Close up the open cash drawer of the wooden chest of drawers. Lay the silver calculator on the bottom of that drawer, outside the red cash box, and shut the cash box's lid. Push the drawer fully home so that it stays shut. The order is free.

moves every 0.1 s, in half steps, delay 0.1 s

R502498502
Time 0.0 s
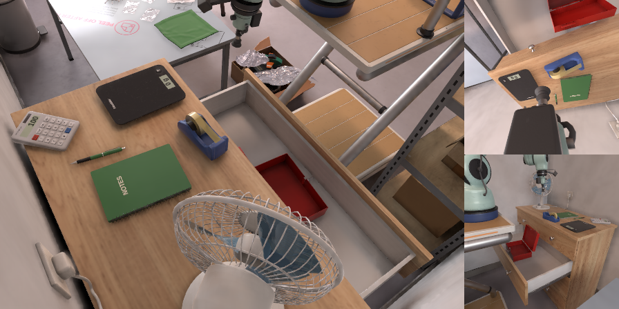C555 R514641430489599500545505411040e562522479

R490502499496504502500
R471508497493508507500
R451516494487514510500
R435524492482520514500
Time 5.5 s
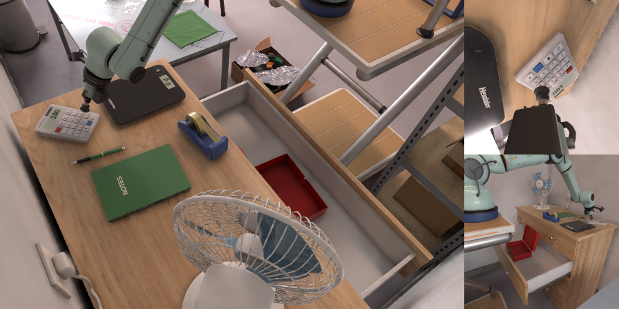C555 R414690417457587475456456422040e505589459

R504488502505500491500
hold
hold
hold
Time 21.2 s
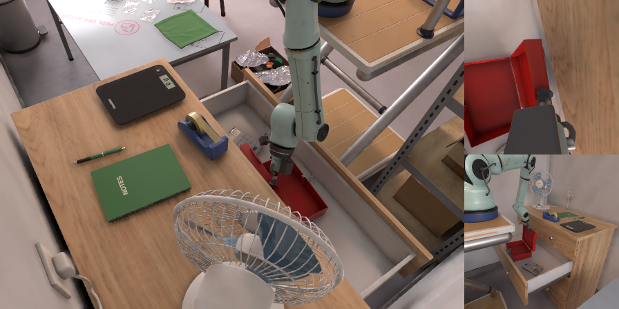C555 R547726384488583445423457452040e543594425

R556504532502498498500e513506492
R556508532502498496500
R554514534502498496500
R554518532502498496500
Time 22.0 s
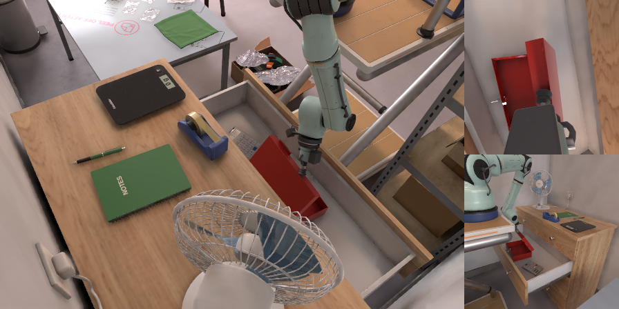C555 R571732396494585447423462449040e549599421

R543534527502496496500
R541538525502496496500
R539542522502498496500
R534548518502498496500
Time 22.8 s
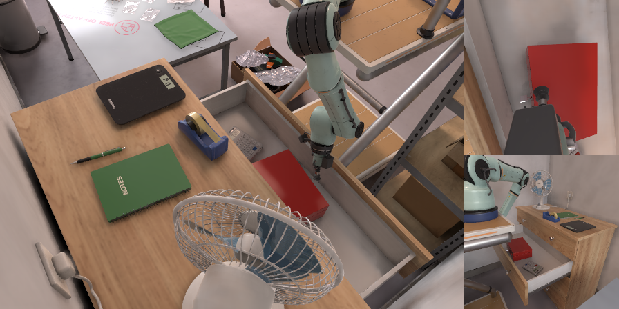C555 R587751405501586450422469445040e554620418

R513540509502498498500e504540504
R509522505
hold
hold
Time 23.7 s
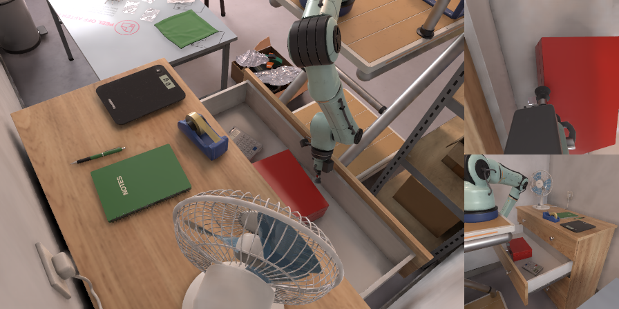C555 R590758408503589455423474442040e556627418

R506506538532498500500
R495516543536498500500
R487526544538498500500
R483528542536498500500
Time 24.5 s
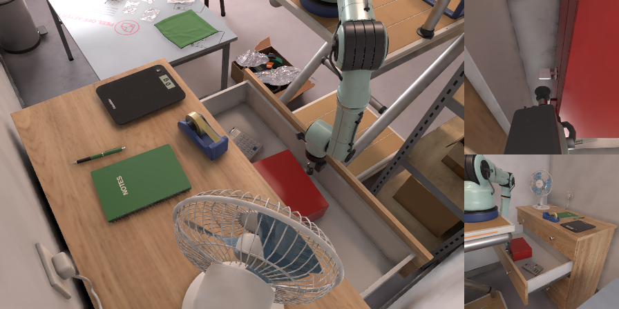C555 R586768422505600498424502435040e581625413

R500526502
R502514502
hold
hold
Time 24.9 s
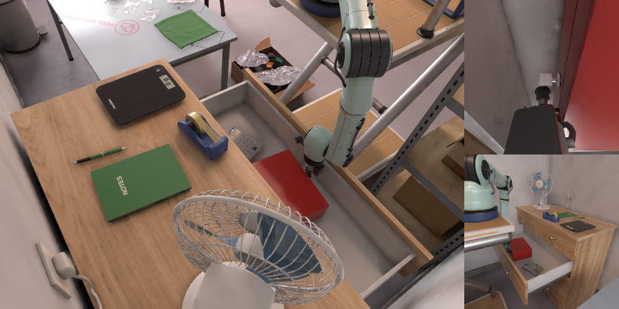C555 R587772423504600500424503435040e585631414

R500498500
hold
R504496496
R505494491
R507494487
R508494485
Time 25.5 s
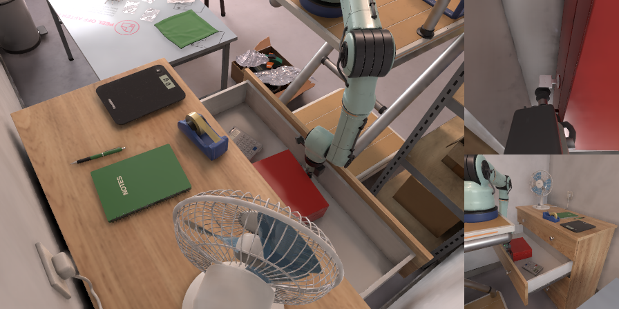C555 R587772421504600500424503435040e587630414

R508494485
R509494487
R509492487
R507486487
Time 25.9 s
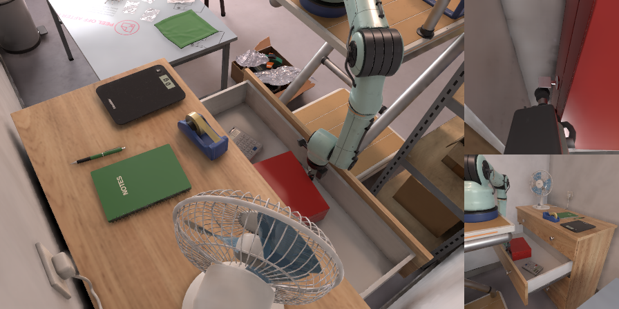C555 R589771418504600500424503435040e591629413

R505472489
R504460496
R502460500
R502464500
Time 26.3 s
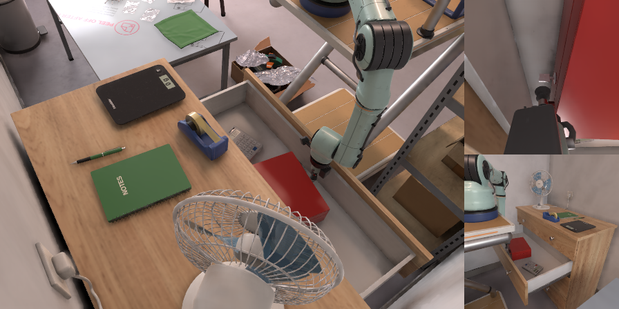C555 R589765416504600499424503435040e593624413

R502478500
hold
hold
R495514513
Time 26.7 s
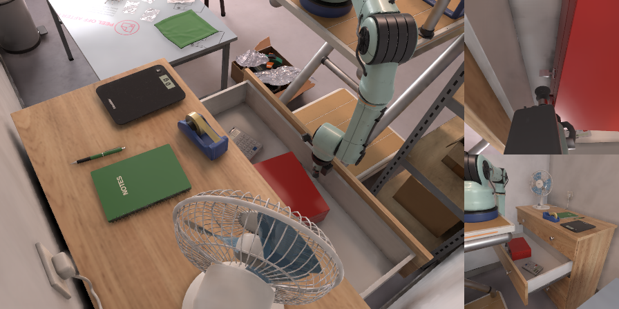C555 R590762416504600499424503435040e593620413

R491528523
R492534519
R495532511
R499530506
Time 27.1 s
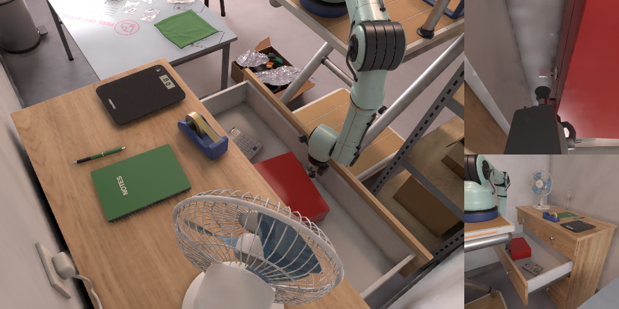C555 R588768419504600500424503435040e590625413

R500526500
R502514500
hold
R500498502
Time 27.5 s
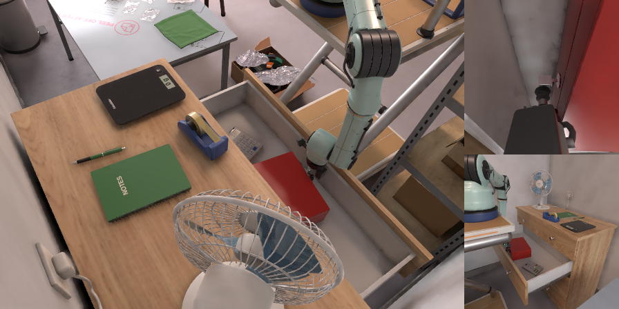C555 R588772419504600500424503435040e590630414

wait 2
R504496496
R505494489
R507494487
R507494487
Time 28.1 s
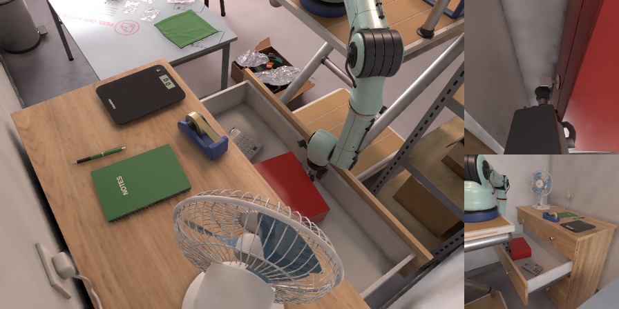C555 R589772418504600500424503435040e592630414

R508494485
R508494485
R507492487
R507486487
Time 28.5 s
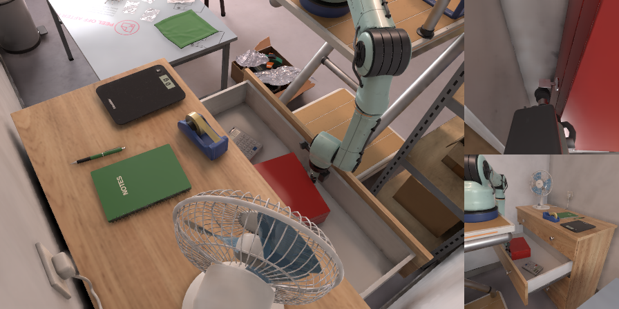C555 R590771415504600500424503435040e595629414

R505472491
R504460496
R502460498
R502466500
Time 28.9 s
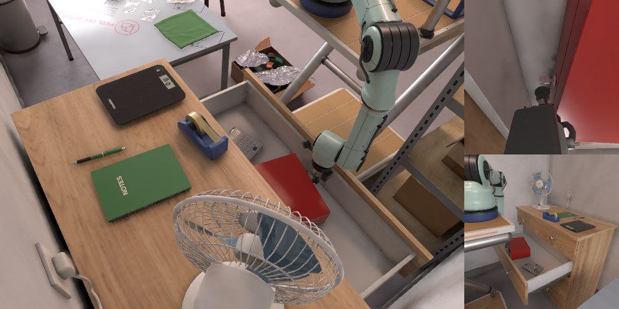C555 R591766413504600499424503435040e597624413

R500478500
hold
hold
hold
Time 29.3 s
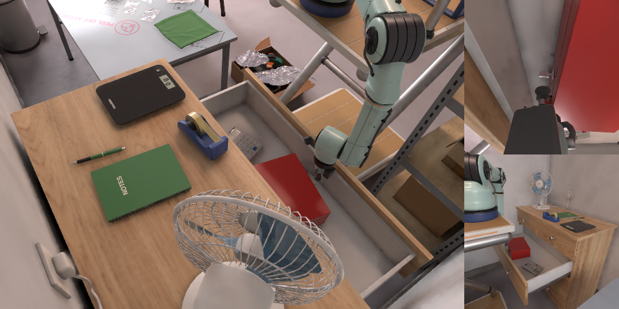C555 R591761413504600499424503435040e597620413

R502478502
R505456505498500498500
R514436513495502495500
R520424520491502491500e423428499
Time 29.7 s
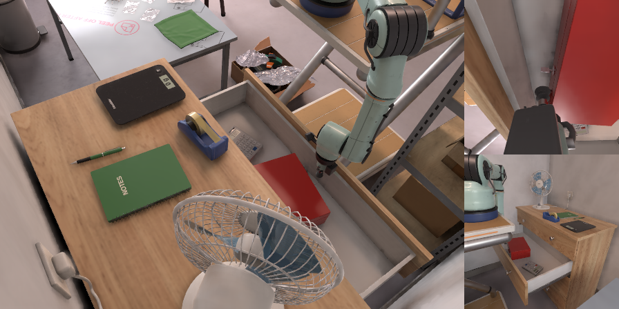C555 R592755414505600498424503435040e596615413

R534424532486504487500e380440506
R546434545484506484500e351470514
R552456550480506480500e340516523
R554480550477506478500e352562527
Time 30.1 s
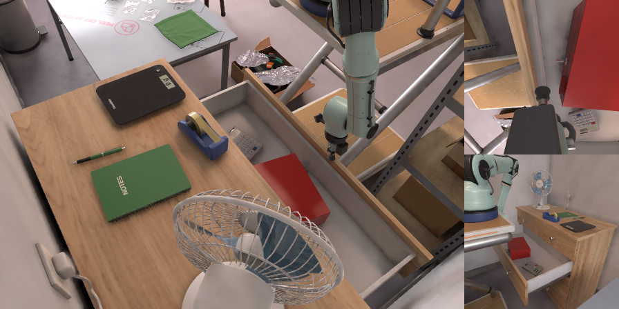C555 R600740421515598487422504437040e572603414

R550508545480506480500e385594530
R540532536482506482500e421606527
R525548521488504487500e456594521
R509554511e482574514
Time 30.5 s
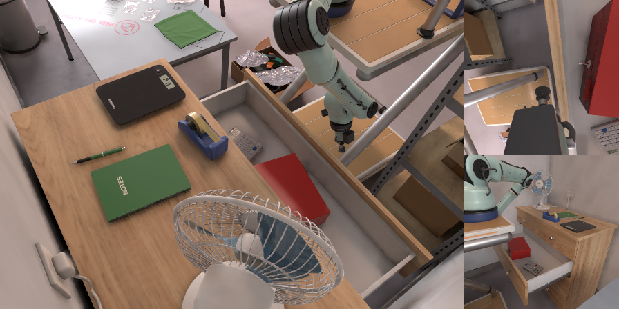C555 R610744430527592473420506440040e548620420

R502550504498500498500
R500540502
R500522504498500500500
R500506502
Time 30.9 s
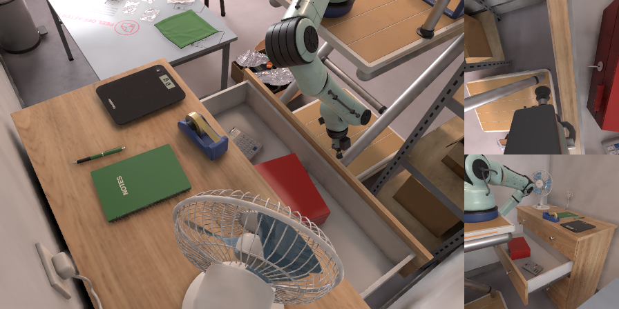C555 R610754430529591471420506440040e545633423

hold
hold
R491498495
R480498488
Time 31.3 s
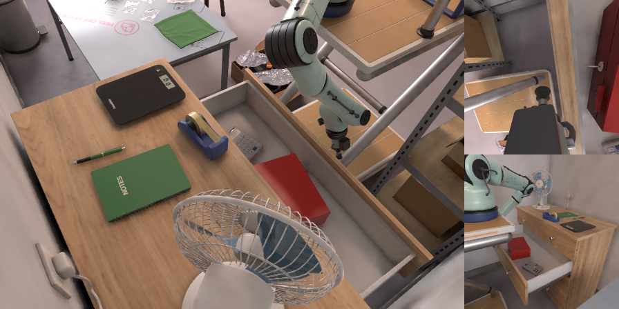C555 R610754430528591471420506440040e545634423

R474498483
R469500479498500502500
R452500469493502509500
R432500454488506518500e486480504
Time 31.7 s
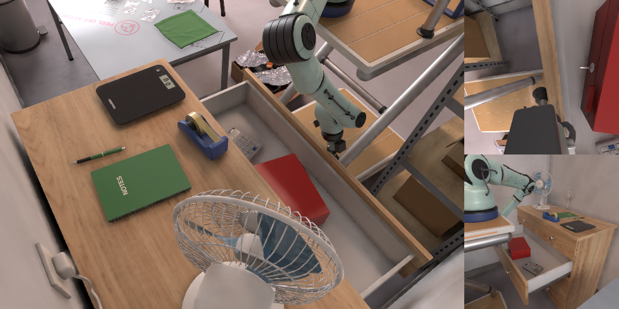C555 R605754427528591471420505440040e544631423

R421500445484508522500
R421500445483506524500
R423500445483506524500
R421498445483508524500e498486500
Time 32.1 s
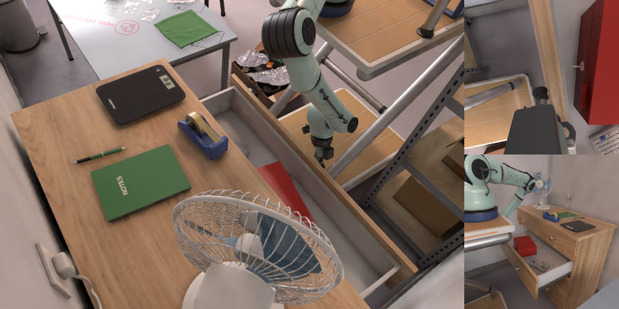C555 R591754417512591460419486443040e543627423

R419496445485508526500e498488500
R419498445485508526500
R421496445485506524500
R421496447487506524500
